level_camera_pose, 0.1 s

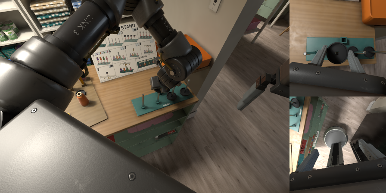R 272 254 132, 0 100 0, 87 0 -49, 110. L 73 506 427, -7 87 49, 99 -1 16, 56. Base. Head 29 54. Camera 1524, 0 81 58, 100 0 0
R568564283500600500587500451110 L518626357493587549599499516056 B500500500 E500500

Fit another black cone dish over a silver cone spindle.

L519627357492587549599499516046
